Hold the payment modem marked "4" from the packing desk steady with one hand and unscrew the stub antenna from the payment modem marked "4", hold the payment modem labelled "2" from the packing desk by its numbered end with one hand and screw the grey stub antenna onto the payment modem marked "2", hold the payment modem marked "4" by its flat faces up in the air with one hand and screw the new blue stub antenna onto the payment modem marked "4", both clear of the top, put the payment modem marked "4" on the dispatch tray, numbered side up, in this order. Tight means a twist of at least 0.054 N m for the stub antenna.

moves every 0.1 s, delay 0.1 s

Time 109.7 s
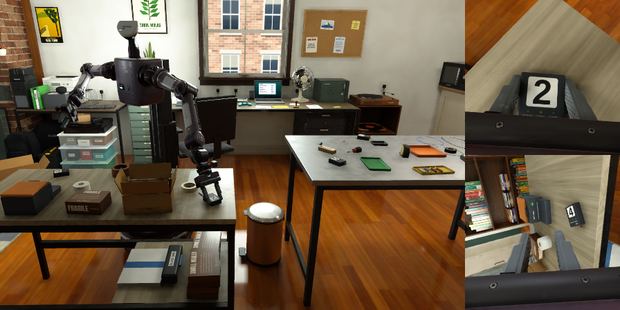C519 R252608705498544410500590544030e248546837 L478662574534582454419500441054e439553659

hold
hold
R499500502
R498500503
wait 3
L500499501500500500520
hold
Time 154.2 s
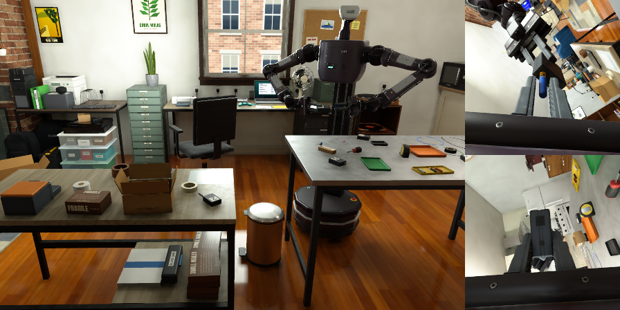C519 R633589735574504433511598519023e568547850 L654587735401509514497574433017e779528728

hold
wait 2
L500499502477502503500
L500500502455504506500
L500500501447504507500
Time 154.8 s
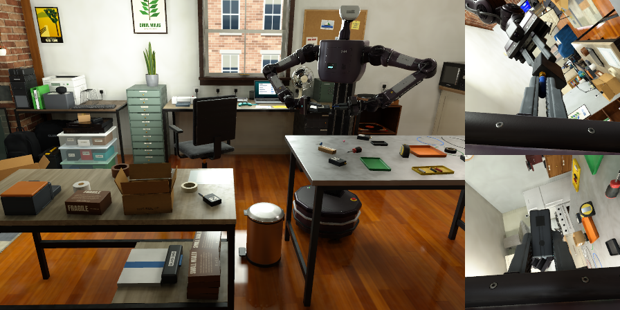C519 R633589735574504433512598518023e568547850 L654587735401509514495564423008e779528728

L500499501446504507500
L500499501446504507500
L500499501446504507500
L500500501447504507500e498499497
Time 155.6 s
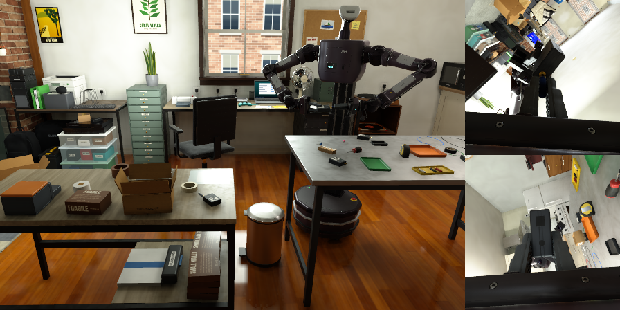C519 R633589735574504433512598519023e568547850 L654587735401508514485419443008e779528727

L500500502446504507500
L500500501446504507500
R500499500500501500500 L500500501447504507500e496499496
L500500501446504507500
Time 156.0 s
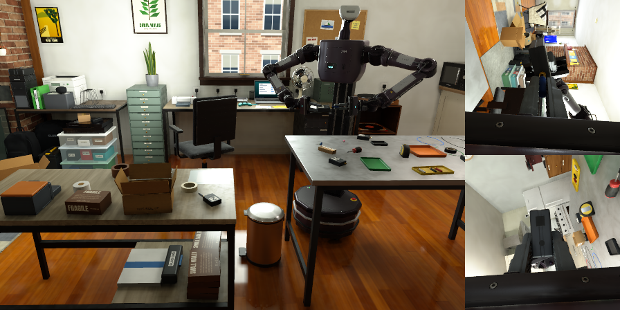C519 R633589736574504433511598519023e568547850 L654587735401509514494402521008e779528727

L500499501446504507500
L501500502446504507500
L501500502446505507500
L500500502446505507500
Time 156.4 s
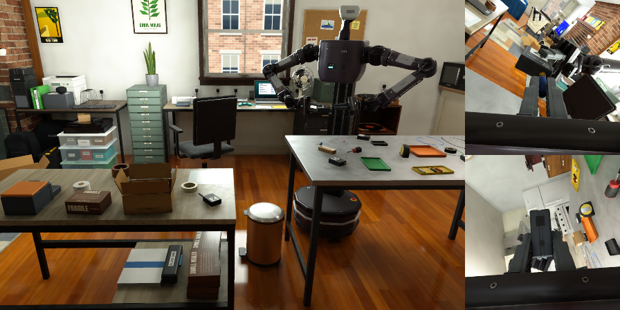C519 R633589735574504433511598519023e568547850 L654587735401509513507449586009e778527726

L500500501446505507500
L500500501447505507500
L501500501450504506510
L501500501468502504508
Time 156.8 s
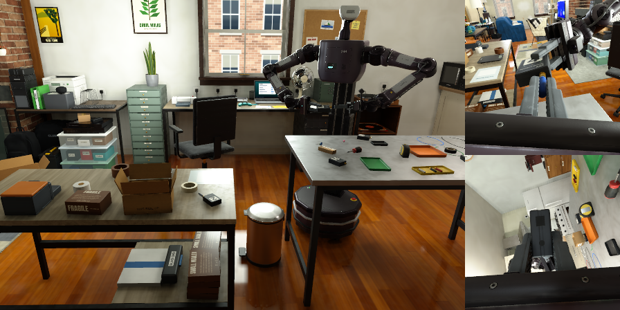C519 R633589735574504433511598519023e568547850 L653587735401508514516528595009e778527726

hold
hold
L500499501
hold
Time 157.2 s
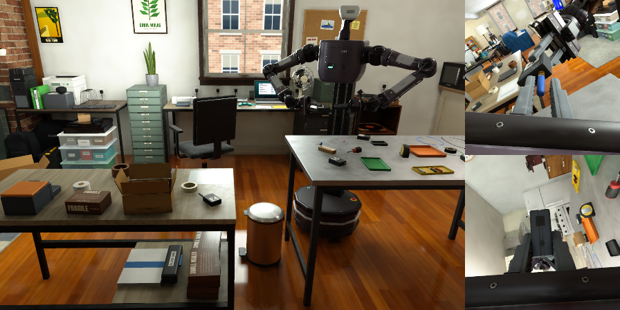C519 R633589735574504433511598519023e568547850 L654587735401508514516554583019e778527726

hold
hold
L500499501523498497500
L500499502545496494500e499499498
L501500502553495493500
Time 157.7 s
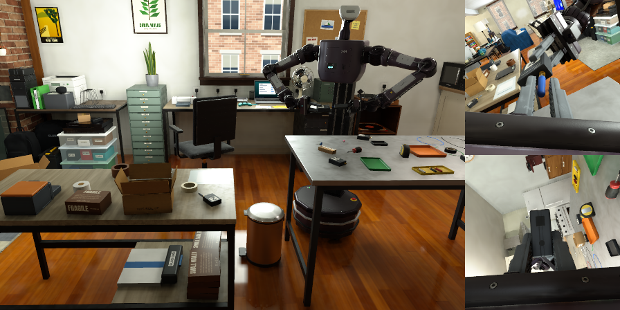C519 R633589735574504432512598519023e568547850 L654587735401509513516549586017e778527726

L500499501554495493500
L500500501555495493500
L500499501554495493500
L501499501554496493500
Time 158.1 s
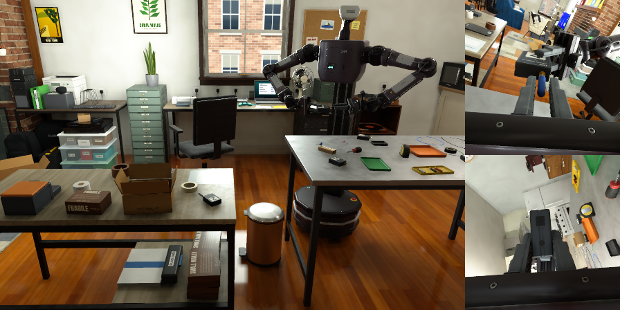C519 R633589735574504432512598519023e568547850 L653587735401509513509461591017e778527726

L501499501554495493500
L500500501554495493500
L500500502554495493500e498500498
L500499501554495493500
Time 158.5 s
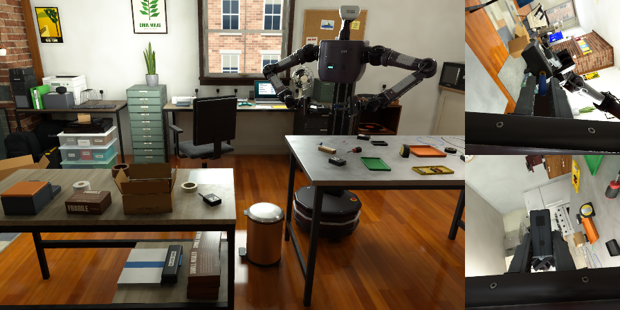C519 R633589735574504432512598519023e568547850 L654587735401509513498410543017e779528727

L500498501554495493500
L500500501554496493500
L501499501554495493500
L501499501554495493500
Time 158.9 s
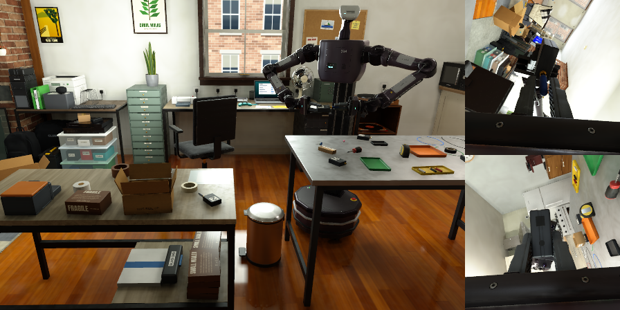C519 R633589735574504432512598519023e568547850 L653587735401509514486413453017e778528727

L500499501555495493500
L500500502554496493500
L500500502554496493500
L500500501554495493500e499500498
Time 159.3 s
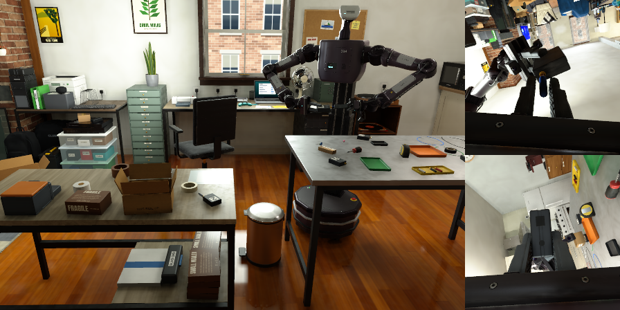C519 R633589735574504432512598519023e568547850 L654587735401509513485468407017e779528728

L500499501555495492500
L500499501555495493500
L501500501554495493500
L501499501554496493500
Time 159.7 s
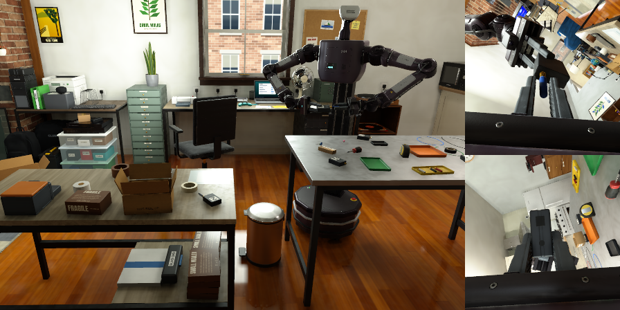C519 R633589735574504432512598519023e568547850 L654587735401509513494558418017e779528728

L500499501554496493500
L500499501554495493500
L500500502550495493500
L500499501531497496500
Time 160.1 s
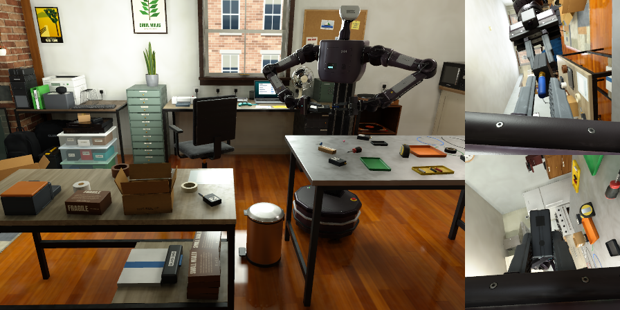C519 R633589735574504432512598519023e568547850 L654587735401509514506597476017e780529728

L500499501511499499500
hold
L501500502500500500483
hold
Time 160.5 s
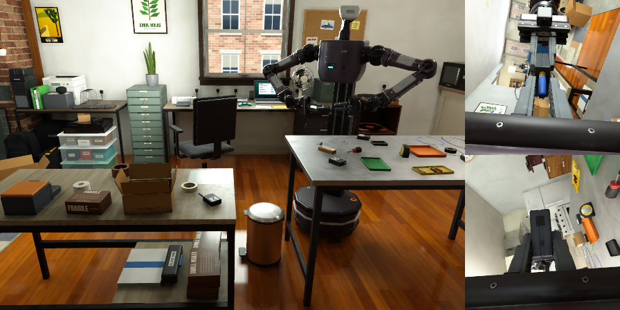C519 R633589735574504432512598519023e568547850 L653587735401509513511598515017e780529728

L500499501
L500499501
hold
hold
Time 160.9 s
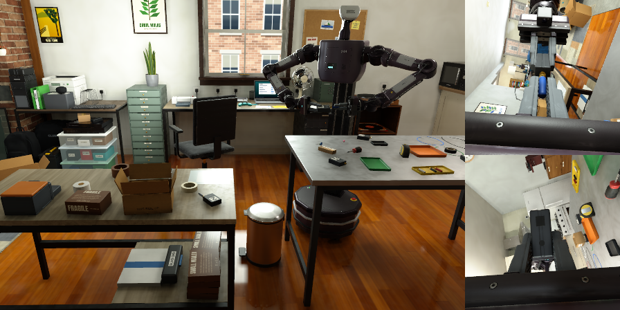C519 R633589735574504432511598519023e568547850 L654587735401509513511598515009e780529728

hold
hold
L500500501475502503500e496499496
L500500501450505507500
L500499501442505507500
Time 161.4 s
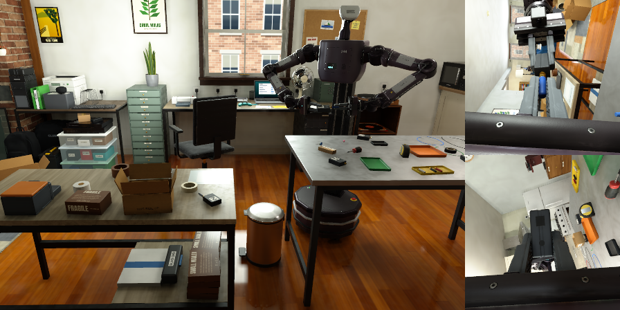C519 R633589735574504433511598519023e568547850 L654587735401509513509600500009e779529728

L501499501442505507500
L501499502442505507500
L500500501441505507500
L500500501441505507500
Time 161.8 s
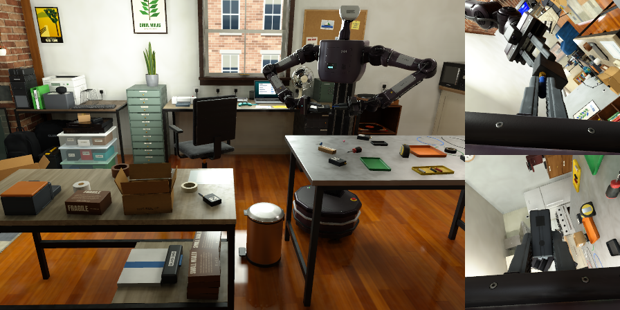C519 R634589735574504433512598519023e568547850 L654587735401509513493555417009e779528728

L500500501442505507500
L500499501442505508500
L501499502441505508500
L501499502441505507500e496498497
